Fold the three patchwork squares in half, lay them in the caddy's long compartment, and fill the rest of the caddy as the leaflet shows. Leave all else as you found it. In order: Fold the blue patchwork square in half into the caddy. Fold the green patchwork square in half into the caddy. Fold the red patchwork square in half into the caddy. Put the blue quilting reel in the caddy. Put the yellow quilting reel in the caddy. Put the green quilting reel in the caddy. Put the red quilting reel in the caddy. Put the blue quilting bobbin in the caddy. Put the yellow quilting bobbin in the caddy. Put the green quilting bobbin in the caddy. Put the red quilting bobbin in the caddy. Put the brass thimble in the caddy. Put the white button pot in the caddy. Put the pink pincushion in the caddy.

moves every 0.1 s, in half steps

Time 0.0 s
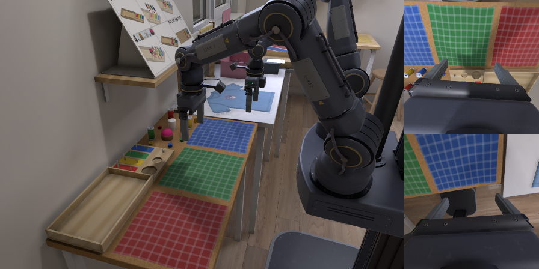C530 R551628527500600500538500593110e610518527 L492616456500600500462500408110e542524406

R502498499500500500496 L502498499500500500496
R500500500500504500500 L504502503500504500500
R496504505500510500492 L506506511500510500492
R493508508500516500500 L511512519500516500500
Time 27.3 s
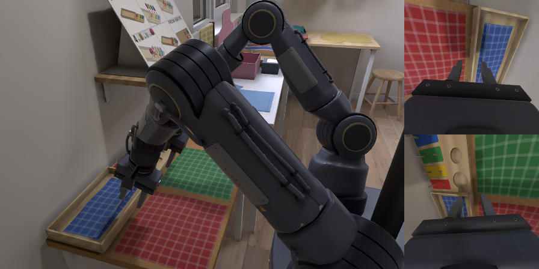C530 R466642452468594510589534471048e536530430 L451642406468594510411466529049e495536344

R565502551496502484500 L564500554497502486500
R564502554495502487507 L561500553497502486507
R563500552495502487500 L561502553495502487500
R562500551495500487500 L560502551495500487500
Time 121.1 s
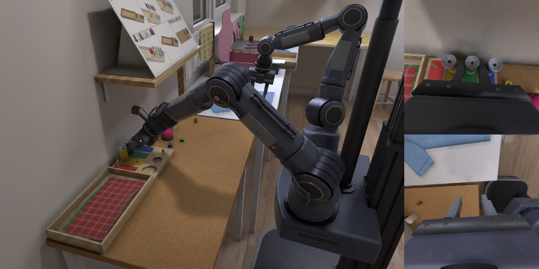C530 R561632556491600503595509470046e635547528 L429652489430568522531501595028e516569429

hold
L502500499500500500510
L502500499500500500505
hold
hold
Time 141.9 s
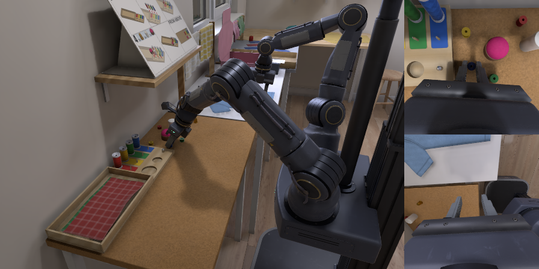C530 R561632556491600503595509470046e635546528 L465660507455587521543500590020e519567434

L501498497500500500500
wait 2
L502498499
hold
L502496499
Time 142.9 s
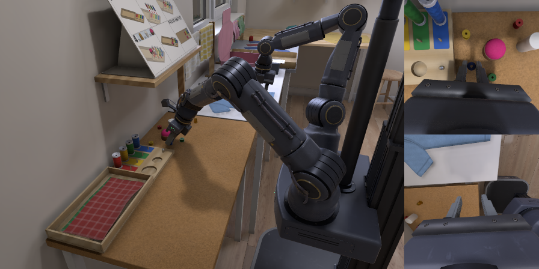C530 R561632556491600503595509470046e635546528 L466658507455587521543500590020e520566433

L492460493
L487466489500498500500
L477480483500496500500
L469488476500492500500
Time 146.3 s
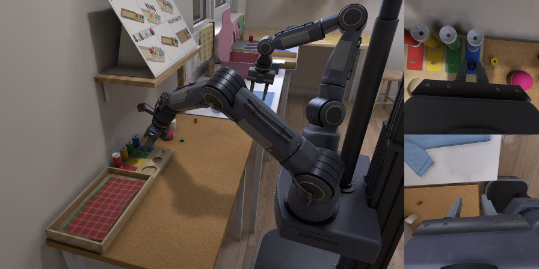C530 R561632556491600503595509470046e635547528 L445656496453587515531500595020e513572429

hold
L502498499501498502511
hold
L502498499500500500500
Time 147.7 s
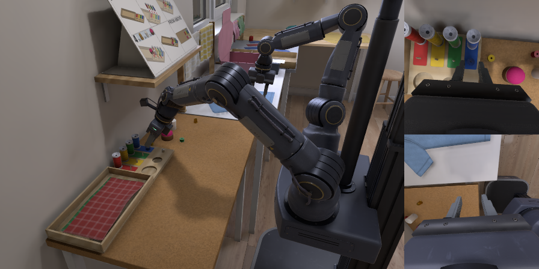C530 R561632556491600503595509470046e635547528 L448651496453587515531500595031e516568427

L512490534500502500500
L508502548
L505504550501502502500
L506504545501502502500
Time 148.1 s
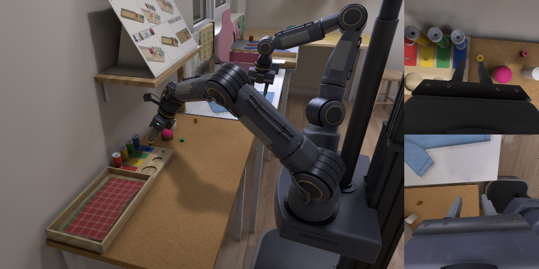C530 R561632556491600503595509470046e635547528 L450650505453587516532500595031e516570433

L504502537
L502500520
hold
L502498499
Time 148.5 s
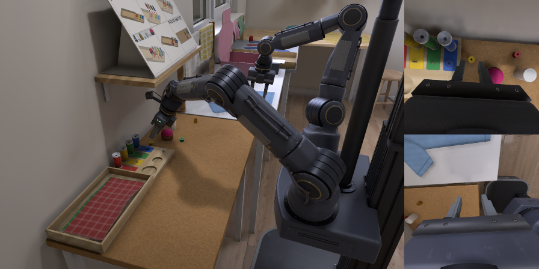C530 R561632556491600503595509470046e635547528 L450651510452586516532500595031e516572437

hold
L501500497
L495510498500502500500
L488522502
L484532504
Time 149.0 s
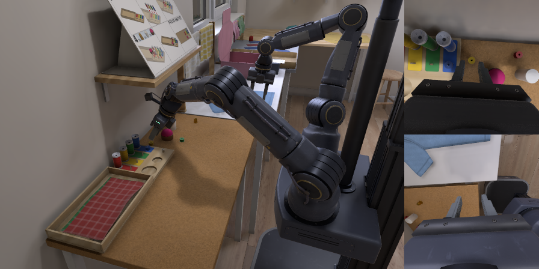C530 R561632556491600503595509470046e635547528 L449653510453587517533500594031e515574438

L484532504
L486530503
L488526502
L491516500500502500500
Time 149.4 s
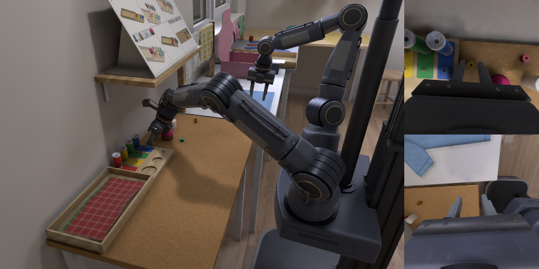C530 R561632556491600503595509470046e635547528 L446660511453587517533500594031e513579440

hold
L499498498500500500500
L502498499
hold
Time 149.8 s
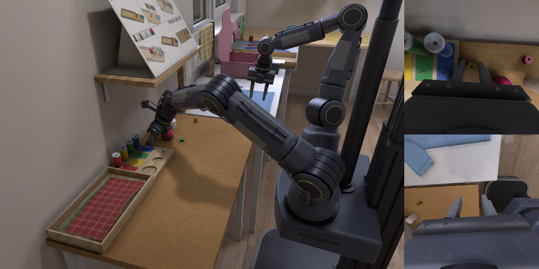C530 R561632556491600503595509470046e635547528 L445660511453587517534500594031e512580440

L502498499500500500497
hold
hold
L501498497500500500497
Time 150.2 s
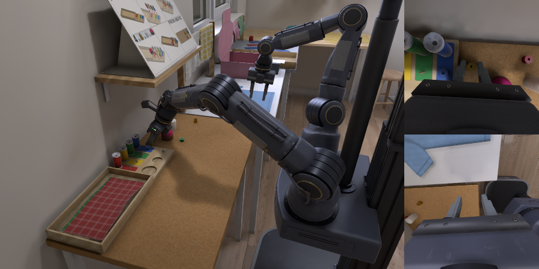C530 R561632556491600503595509470046e635547528 L445660511453587516534500594028e512580440

hold
L501498497500500500497
hold
L502498499500500500497
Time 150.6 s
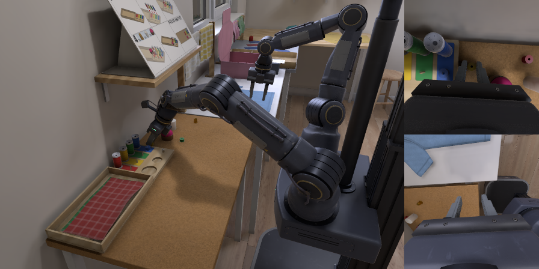C530 R561632556491600503595509470046e635547528 L445660511453587516534500594022e512580440

hold
L502500499502500499497
hold
hold
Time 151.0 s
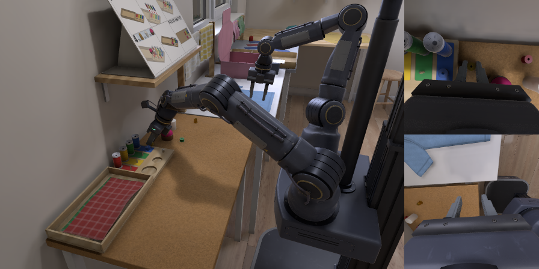C530 R561632556491600503595509470046e635547528 L445660511453587517534500594019e512580440

hold
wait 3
L504490495
L509478495
L512464493
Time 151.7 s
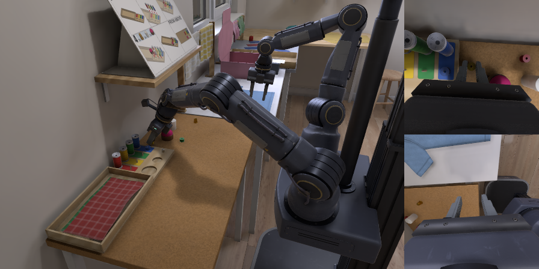C530 R561632556491600503595509470046e635547528 L446658511453587517534500594019e513578439

L516458491
L514460481
L511466471
L508480457500498500500
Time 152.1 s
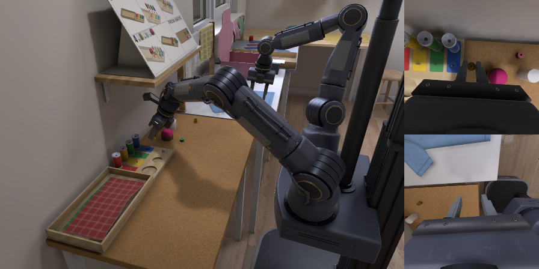C530 R561632556491600503595509470046e635547528 L449651507453587517534500594019e515573435

L503492448
L502498442500496500500
L500498441
L498498442500498500500
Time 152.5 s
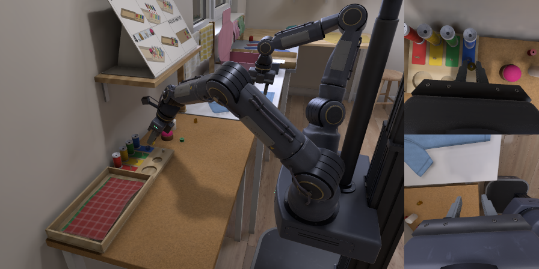C530 R561632556491600503595509470046e635546528 L449650495453587516532500595019e516567427

L493498442
L487500443500498500500
L481500444
L477500446
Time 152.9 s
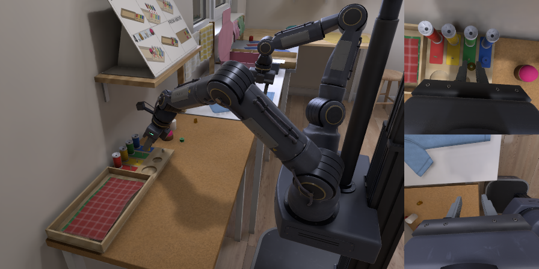C530 R561632556491600503595509470046e635546528 L447650485453587516531500595019e517565420

L476500447
L475500454
L473500463
L473502476
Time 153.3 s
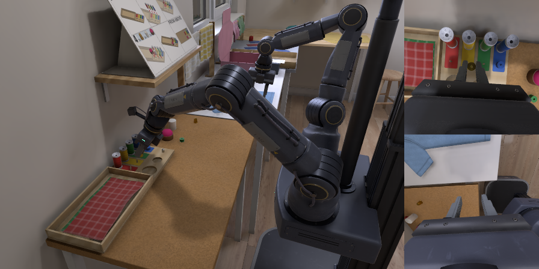C530 R561632556491600503595509470046e635546528 L440651475453587516531500595019e515565414

L478504485
L487502493
hold
L502498499
hold
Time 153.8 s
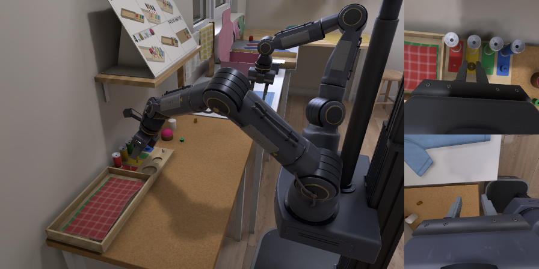C530 R561632556491600503595509470046e635547528 L438651474453587516531500595019e514567413

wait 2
L502500499
L502502499
L503506501
L503508501
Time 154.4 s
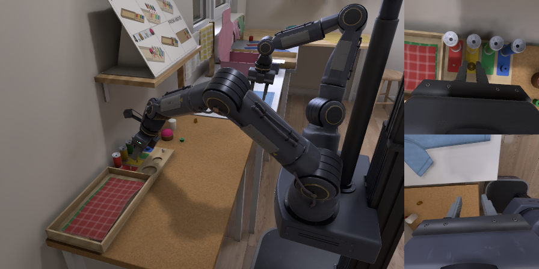C530 R561632556491600503595509470046e635547528 L438652474453587516531500595019e514567413

L502508499
L501506497
L501506497
L502506499
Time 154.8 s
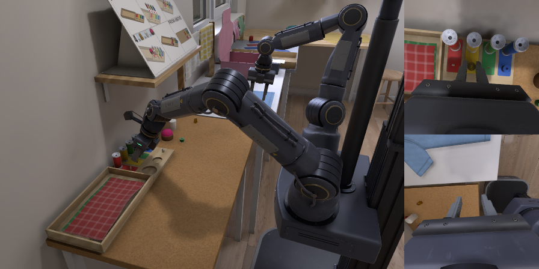C530 R561632556491600503595509470046e635546528 L438654474453587515531500595019e513567414

L502508499
L500506500
L500506500
L501506497
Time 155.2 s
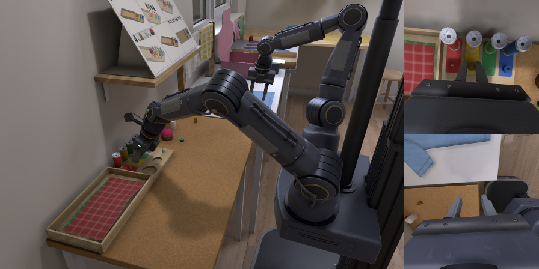C530 R561632556491600503595509470046e635547528 L438656474453587516531500595019e513568414

L502506499
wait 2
L501498497
hold
L501498497500500500512
L502498499
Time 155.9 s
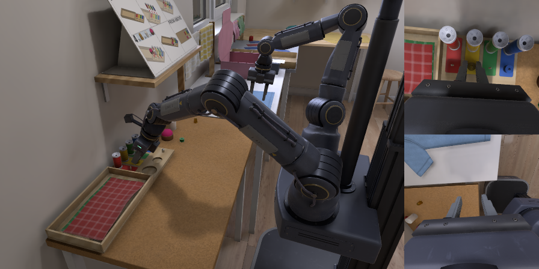C530 R561632556491600503595509470046e635547528 L438656474453587515531500595019e513568414

hold
hold
hold
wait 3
L507488496
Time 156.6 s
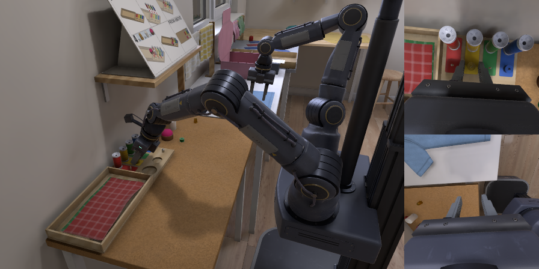C530 R561632556491600503595509470046e635547528 L438656474453587515531500595031e513568414

L513478495
L520466496
L527462499
L536468512500504500500
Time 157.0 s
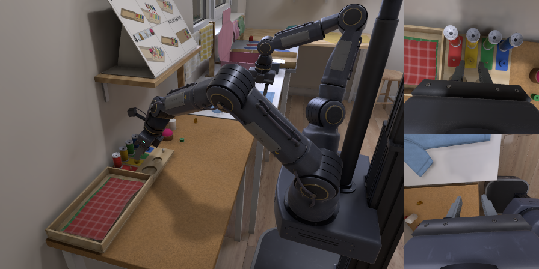C530 R561632556491600503595509470046e635547528 L442650474453587516531500595031e516564412

L542482527498506501500
L547494540498508501500
L548498547500510500500
L549500548500510500500
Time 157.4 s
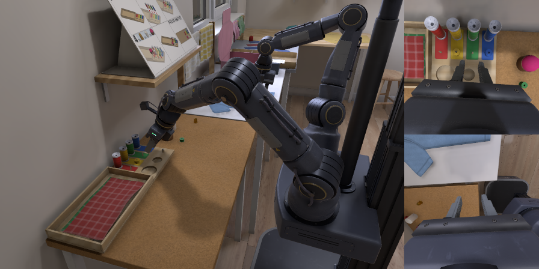C530 R561632556491600503595509470046e635546528 L452648483454587518537500593031e519562415

L549502548500510500500
L548502547500508500500
L548502547500508500500
L548502547500510500500
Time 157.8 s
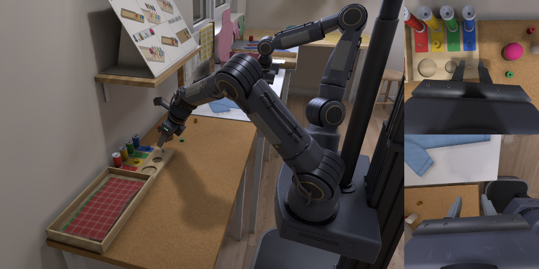C530 R561632556491600503595509470046e635546528 L462649493455587521543501590031e522560420

L547500547500510500500
L548500547502510499500
L550502550502508499500
L549502548500508500500
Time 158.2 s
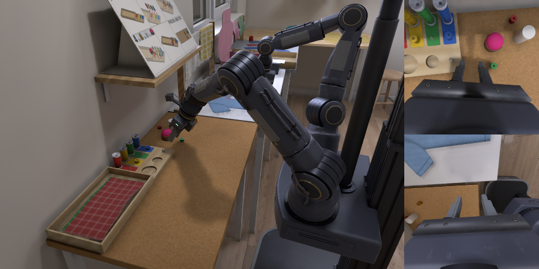C530 R561632556491600503595509470046e635546528 L472650503456587524548500588031e523560425

L547502549500508500500
L542502543
L535504538
L529504532
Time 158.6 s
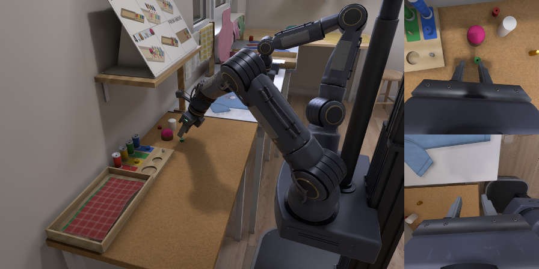C530 R561632556491600503595509470046e635546528 L480651512457587525551500586031e525561432

L522502524
L511498512
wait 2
L501500497
hold
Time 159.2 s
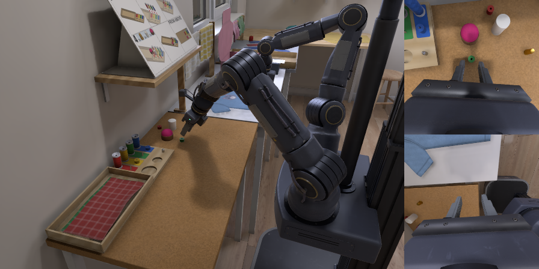C530 R561632556491600503595509470046e635546528 L482651515457587525551500586031e526561435

hold
L494510501
L489522504
L485530506
L483530507501500502500
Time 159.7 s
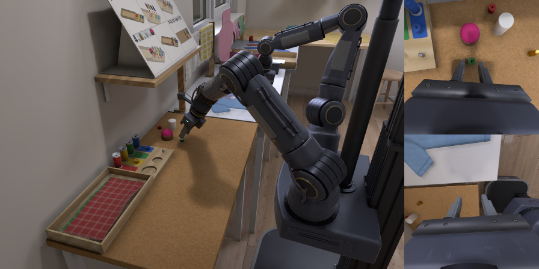C530 R561632556491600503595509470046e635546528 L480654516457587525551500586031e525564437

L484528509
L488526507
L492516502
hold
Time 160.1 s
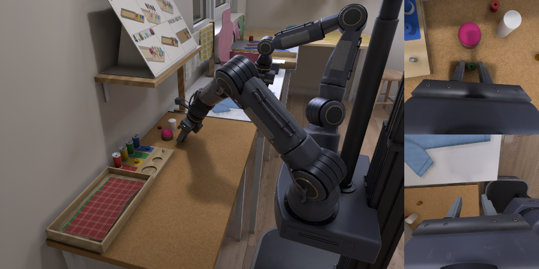C530 R561632556491600503595509470046e635546528 L477660517457587525551500586031e523567440

hold
hold
L502498499500500500497
hold
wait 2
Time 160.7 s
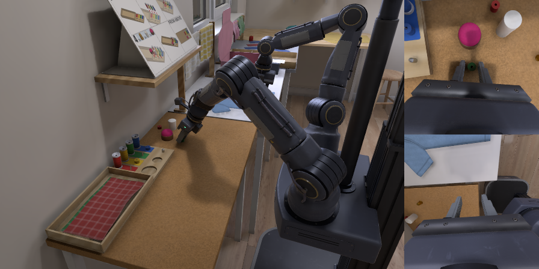C530 R561632556491600503595509470046e635546528 L477660517457587525551500586030e523567440

L501498497500500500497
hold
L501498497500500500497
hold
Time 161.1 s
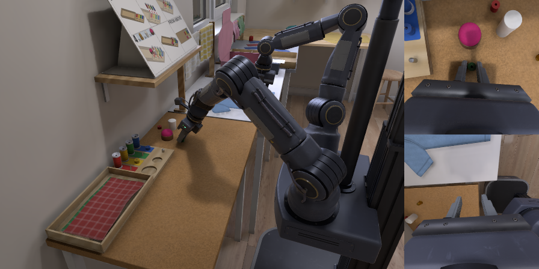C530 R561632556491600503595509470046e635546528 L477660517457587525551501586022e523567440

L502498499501500502497
hold
L502498499500500500497
hold
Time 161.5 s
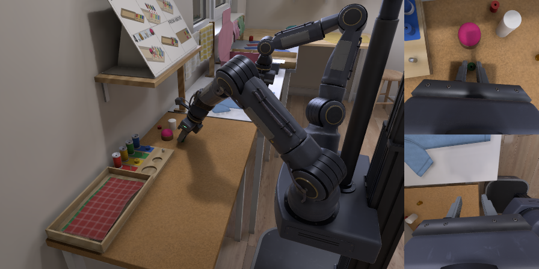C530 R561632556491600503595509470046e635546528 L477660518456586525551501586020e523567440

hold
hold
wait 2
L498488496
L497478495
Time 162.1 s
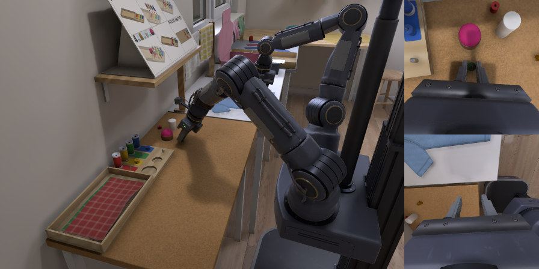C530 R561632556491600503595509470046e635546528 L476659517456586525551501586020e523567440

L496466493
L492462490
L484460484500498500500
L479468478500496500500
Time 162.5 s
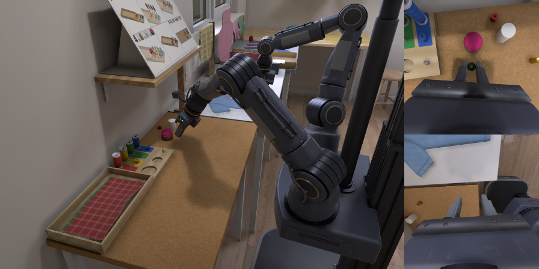C530 R561632556491600503595509470046e635546528 L474652515456587524550501587020e523565436

L471480468500494500500
L465490462500492500500
L460498456500490500500
L458498457502490499500
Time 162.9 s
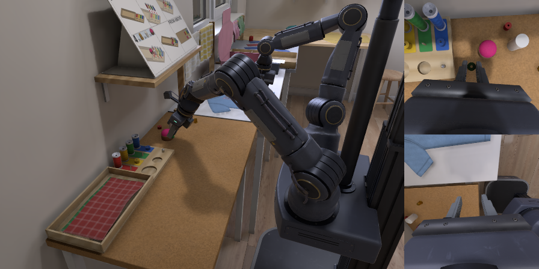C530 R561632556491600503595509470046e635546528 L467650507455587522545501589020e522564431

L459498459500492500500
L459498459501492502500
L461500458501490502500
L461500458500490500500
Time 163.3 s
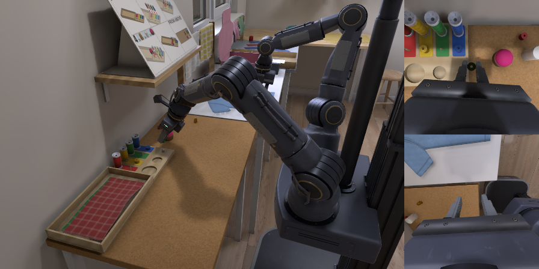C530 R561632556491600503595509470046e635546528 L458650499453586519539500592020e520564427

L458498457500492500500
L458498457500492500500
L461498458500492500500
L462498459500490500500
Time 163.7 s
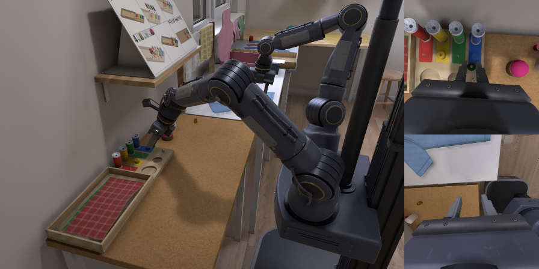C530 R561632556491600503595509470046e635546528 L449650491453587516533500594020e517565423

L462500464
L464502472500496500500
L470504478
L479504486501498502500
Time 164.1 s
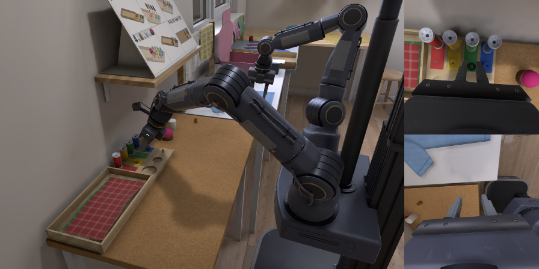C530 R561632556491600503595509470046e635547528 L442651485452587515531500595020e515567420

L490502494
L496500497
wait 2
L502500499
L500502500499502498500
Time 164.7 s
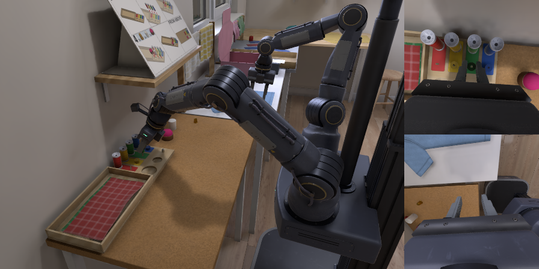C530 R561632556491600503595509470046e635547528 L441651485452586515530500595020e514568420

L500506500
L500508500
L502506499
L502506499
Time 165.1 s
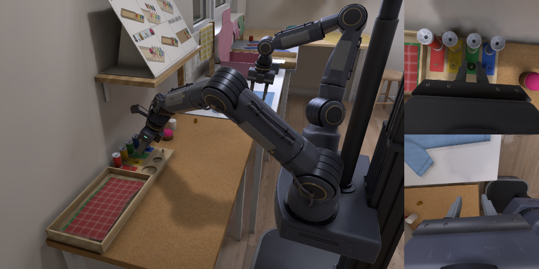C530 R561632556491600503595509470046e635547528 L441653485453587515531500595020e513569421

L502506499
L502506499
L501506497
L501506497
